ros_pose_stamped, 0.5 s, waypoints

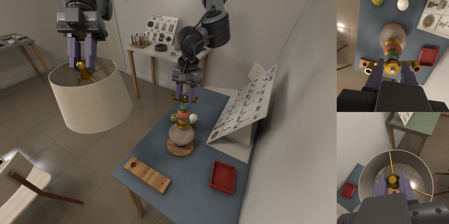R 774 -97 1261, 72 9 -69, 14 -99 1, 26. L 630 168 1069, 0 0 -100, 37 93 0, 37. Base. Camera 1105 139 1428, -73 -6 -68, -8 100 0
right_pose: {position: {x: 0.7742, y: -0.0974, z: 1.2606}, orientation: {x: -0.917, y: -0.066, z: -0.394, w: 0.024}}
right_gripper: {position: 0.0260}
left_pose: {position: {x: 0.6298, y: 0.1676, z: 1.0688}, orientation: {x: -0.187, y: -0.982, z: -0.001, w: 0.002}}
left_gripper: {position: 0.0375}
base: {forward: 0.0000, left: 0.0000, turn_left: 0.000}

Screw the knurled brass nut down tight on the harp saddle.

right_pose: {position: {x: 0.7740, y: -0.0973, z: 1.2604}, orientation: {x: -0.915, y: -0.072, z: -0.396, w: 0.027}}
right_gripper: {position: 0.0150}
left_pose: {position: {x: 0.6302, y: 0.1673, z: 1.0681}, orientation: {x: 0.266, y: -0.964, z: 0.000, w: 0.002}}
base: {forward: 0.0002, left: -0.0001, turn_left: 0.000}
